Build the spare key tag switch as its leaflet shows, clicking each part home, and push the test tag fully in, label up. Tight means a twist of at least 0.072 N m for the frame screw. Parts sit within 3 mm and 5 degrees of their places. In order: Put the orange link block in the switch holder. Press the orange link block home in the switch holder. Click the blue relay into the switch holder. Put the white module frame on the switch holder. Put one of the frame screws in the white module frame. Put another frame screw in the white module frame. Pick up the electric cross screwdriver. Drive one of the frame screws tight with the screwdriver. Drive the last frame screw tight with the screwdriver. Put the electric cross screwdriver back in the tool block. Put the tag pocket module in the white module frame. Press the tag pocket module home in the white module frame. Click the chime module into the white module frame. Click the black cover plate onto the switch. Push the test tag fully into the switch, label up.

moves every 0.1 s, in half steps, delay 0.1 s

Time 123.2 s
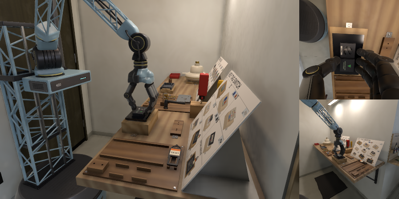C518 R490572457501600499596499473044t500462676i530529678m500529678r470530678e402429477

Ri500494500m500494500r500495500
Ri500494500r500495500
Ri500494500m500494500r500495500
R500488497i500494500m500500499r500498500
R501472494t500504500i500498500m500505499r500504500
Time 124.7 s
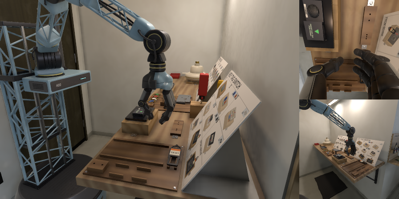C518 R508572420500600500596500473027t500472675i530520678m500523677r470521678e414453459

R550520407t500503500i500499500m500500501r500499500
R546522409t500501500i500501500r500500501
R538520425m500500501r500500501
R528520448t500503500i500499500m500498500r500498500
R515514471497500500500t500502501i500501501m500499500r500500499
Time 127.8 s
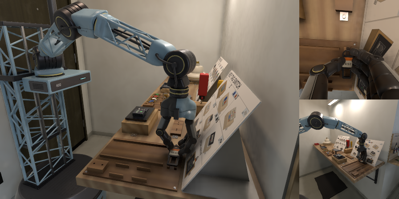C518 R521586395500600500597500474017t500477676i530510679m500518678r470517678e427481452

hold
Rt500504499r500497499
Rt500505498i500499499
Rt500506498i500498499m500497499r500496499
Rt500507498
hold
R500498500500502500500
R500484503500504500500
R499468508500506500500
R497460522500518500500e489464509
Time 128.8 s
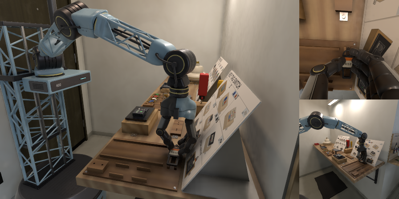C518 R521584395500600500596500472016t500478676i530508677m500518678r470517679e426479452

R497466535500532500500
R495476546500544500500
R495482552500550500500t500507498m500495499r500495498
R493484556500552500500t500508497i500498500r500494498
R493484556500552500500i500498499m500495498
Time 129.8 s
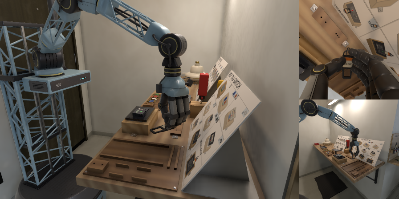C518 R518573421500600499543499410016t500479676i530506676m500518678r470517679e424453469

R493486553500552500500
R495486556500552500500
R495486556501552502500
R495488552501550502500
R495494546500544500500
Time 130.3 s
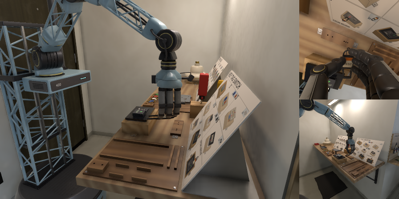C518 R516569436499600499495499400016t500479676i530506676m500518678r470518679e425443481

R496506534500532500500
R497514520500520500500
R499514508
Rt500507497i500501500
Rt500505498i500502501m500496499r500495498
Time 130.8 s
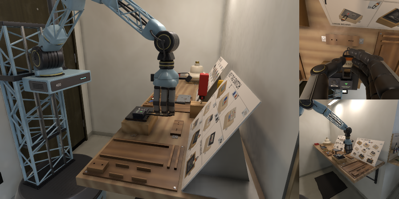C518 R516571442500600499474499403016t500479676i530506676m500518678r470518679e426442485

hold
hold
hold
hold
R498502501
R497504502498502501500
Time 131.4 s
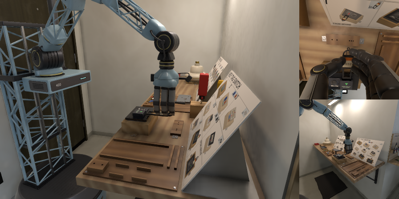C518 R516571442499600499474499403016t500479676i530508677m500518678r470517679e426442485

R494504502
R492502503
R490502503
R490500503
R490500503
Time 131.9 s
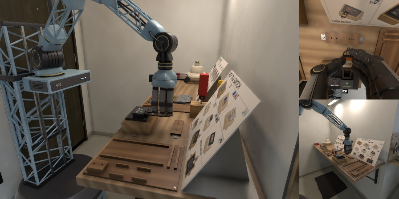C518 R513572443499600498474498404016t500479676i530508677m500518678r470517679e426441486

R488500501
R488500501
R490498503
R491498504
R490498503e489494496
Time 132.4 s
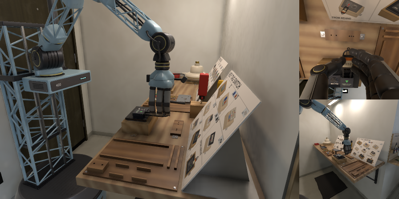C518 R511572444499600498474498404016t500479676i530508677m500518678r470517679e424439487

R488500504
R488500504
R490500503
R490500503
R488500501
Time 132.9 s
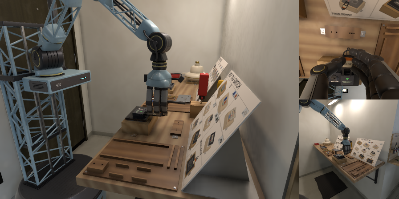C518 R508572445499600498474498404016t500479676i530508677m500518678r470517679e422437486

R490500503
R490500503t500507498
R490498503t500506498
R488498504t500507497i500499500m500495498r500494498
R488500504t500505498i500501500m500496498r500495498
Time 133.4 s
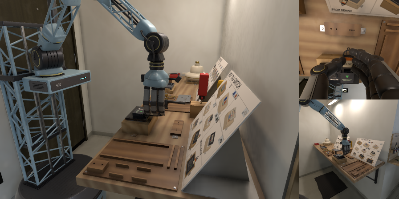C518 R505572445499600498474498404016t500479676i530508677m500518679r470518679e421436487

R490500503t500506498i500500499
R490500503t500507497m500495498r500494497
R488500504t500506498r500495498
R488500504t500505498i500500501m500496499
R491498502t500506498m500495499r500494498
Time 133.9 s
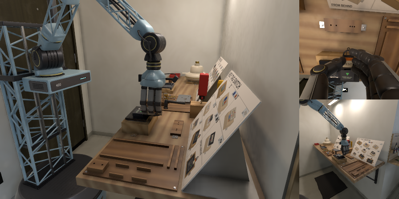C518 R502572446499600498474498404016t500479676i530508676m500518678r470518679e419434488

Rt500507497i500499500m500494498
Rt500508497r500493498
Rt500507498m500495498r500494498
Rt500506498i500501500
Rt500505498i500502500m500496498r500495498
Rt500502499i500507501m500500499r500499499
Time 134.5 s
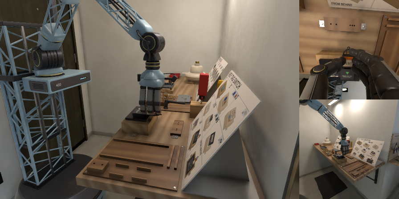C518 R501572446499600498474498404016t500479676i530507676m500518678r470518679e419433488

Rt500498500i500513502m500503500r500503500
Rt500496500i500513502m500504500r500505500
Rm500504500r500505500
R500500500
Rt500499500
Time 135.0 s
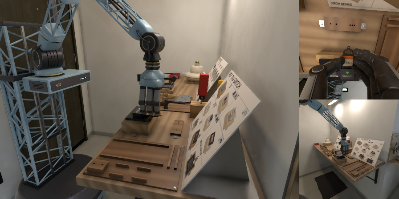C518 R501572446499600498474498404024t500475676i530522678m500522678r470523678e419433488

hold
R500492500
R500476500
R498456501498500497500r500499500
R497442502492502493500
R494440505482506486500t500497500i500504500m500503500r500503500
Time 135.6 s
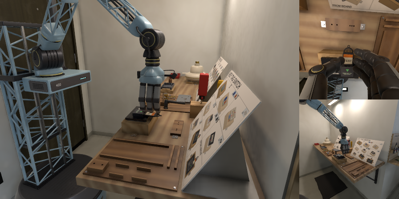C518 R501567446500600498474498404024t500475676i530522679m500523678r470523678e417431489

R490448507473508478500t500493500i500507500m500507500r500507500
R487454510468508472500t500490500i500510500m500510500r500510500
R483454508468506464500t500488500i500511500m500511500r500511500
R482454509471502459500t500488500i500512500m500512500r500512500
R480450507476498455500t500488500i500512500m500512500r500512500
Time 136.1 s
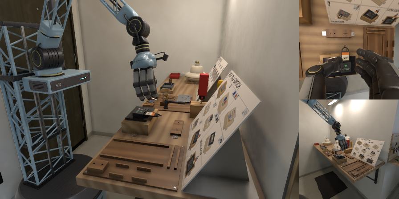C518 R499552447524593472465482408045t500465676i530533679m500533678r470533678e401413511

R483456508486494458500t500488500i500512500m500511500r500511500
R486466505493492465500
R487474500497494472500
R491476502499494476500m500502500
R491478502501494479500
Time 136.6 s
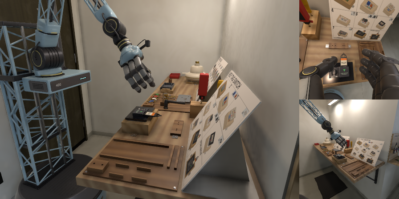C518 R496542448554577466464485408070t500452676i530546679m500546678r470545678e387407515

R492484499502494483500
R496486501503492488500
R498488501504494489500e471498475
R496488498504494489500e474500479
R496490501504494489500e476500478
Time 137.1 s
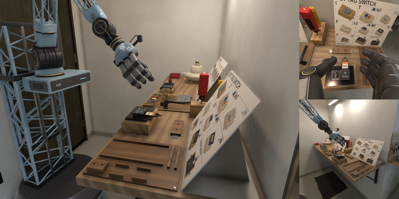C518 R495537449565570471467491406071t500452676i530547679m500546678r470546678e379406509

R494490499504494489500e477500480
R496488501503494488500e478500481
R496486501505494486500
R494484499506492485500
R494490499
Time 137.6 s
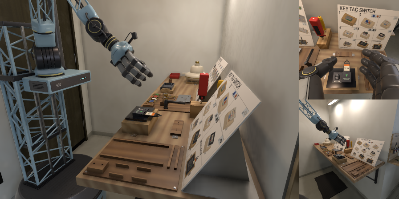C518 R494533449574563477471498404071t500452676i530547679m500546678r470546678e372406504

R498498501502496496500
hold
hold
hold
hold
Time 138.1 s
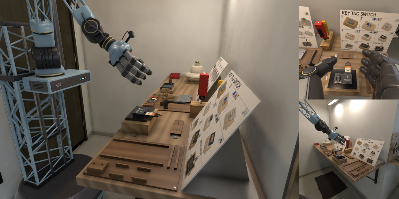C518 R493533449576561480474500403071t500452676i530547679m500546678r470546678e371406502

hold
hold
hold
hold
hold
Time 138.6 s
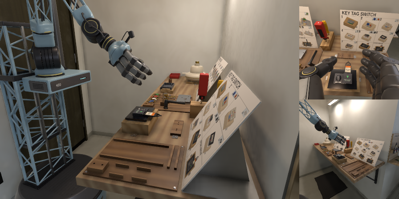C518 R493533449576561480474500403071t500452676i530547679m500546678r470546678e371406502

hold
hold
hold
hold
hold
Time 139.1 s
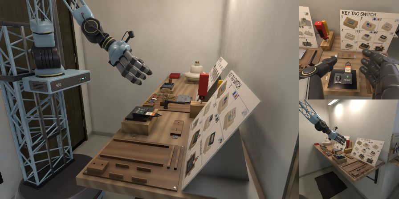C518 R493533449576561480474500403071t500452676i530547679m500546678r470546678e371406502

done
